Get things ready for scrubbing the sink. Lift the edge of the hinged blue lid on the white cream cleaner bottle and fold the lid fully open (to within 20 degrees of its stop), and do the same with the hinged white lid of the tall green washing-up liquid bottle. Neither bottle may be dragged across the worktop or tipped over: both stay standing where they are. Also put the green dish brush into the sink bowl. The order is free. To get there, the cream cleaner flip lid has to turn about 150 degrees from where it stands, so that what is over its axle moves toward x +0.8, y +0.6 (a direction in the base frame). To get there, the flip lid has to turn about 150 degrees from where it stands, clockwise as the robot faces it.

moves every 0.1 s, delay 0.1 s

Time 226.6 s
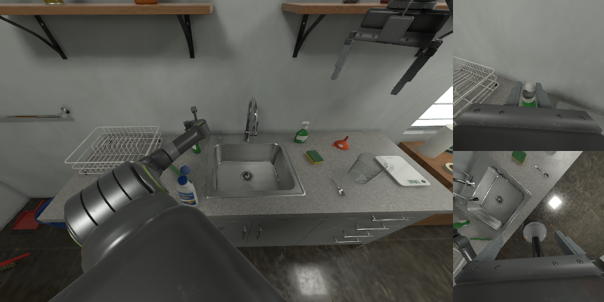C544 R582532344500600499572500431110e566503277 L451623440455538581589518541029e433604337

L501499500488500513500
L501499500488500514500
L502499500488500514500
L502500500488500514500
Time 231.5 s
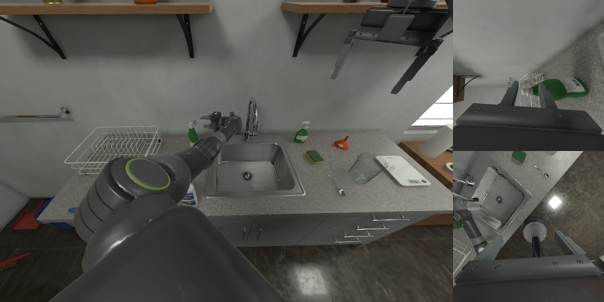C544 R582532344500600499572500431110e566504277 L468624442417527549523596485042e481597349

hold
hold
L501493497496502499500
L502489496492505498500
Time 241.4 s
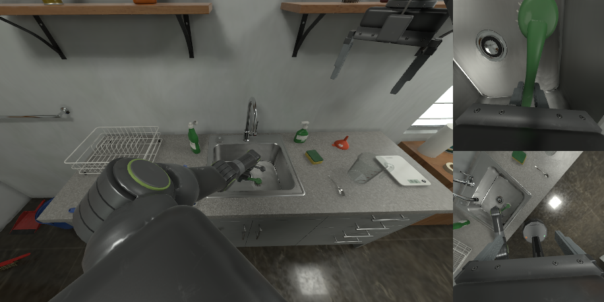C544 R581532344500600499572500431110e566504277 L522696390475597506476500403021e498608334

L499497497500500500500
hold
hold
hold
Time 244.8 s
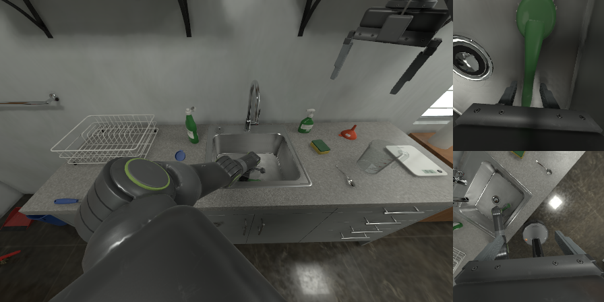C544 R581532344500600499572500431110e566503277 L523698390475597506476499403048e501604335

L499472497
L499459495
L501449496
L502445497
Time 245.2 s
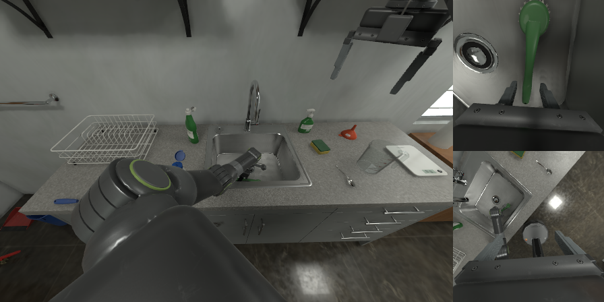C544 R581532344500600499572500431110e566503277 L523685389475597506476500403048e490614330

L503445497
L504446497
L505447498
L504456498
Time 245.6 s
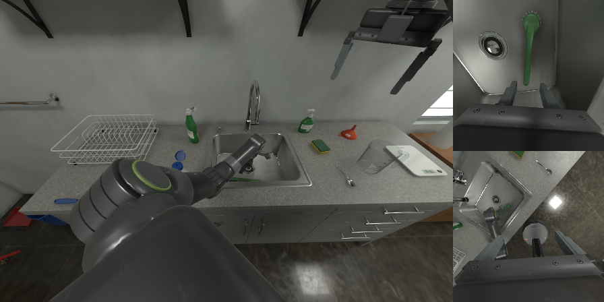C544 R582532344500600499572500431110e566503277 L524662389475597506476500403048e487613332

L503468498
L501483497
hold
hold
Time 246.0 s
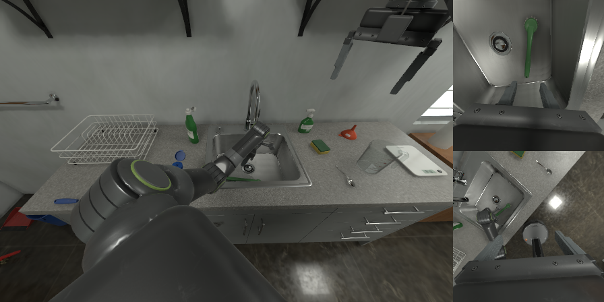C544 R582532344500600499572500431110e566503277 L525650388475597506476500403048e488612334

L500499499
hold
hold
hold
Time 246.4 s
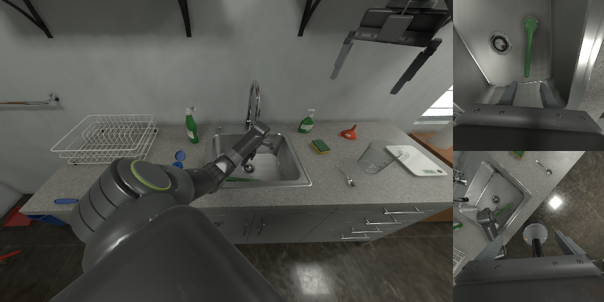C544 R582532344500600499572500431110e566503277 L525650389475597506476499403048e488612334

hold
hold
hold
hold
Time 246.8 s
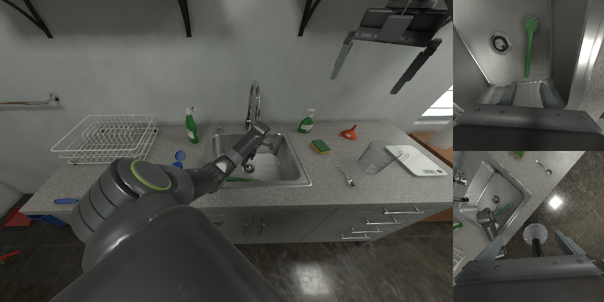C544 R582532344500600499572500431110e566503277 L525650389475597506476499403048e488612334

done
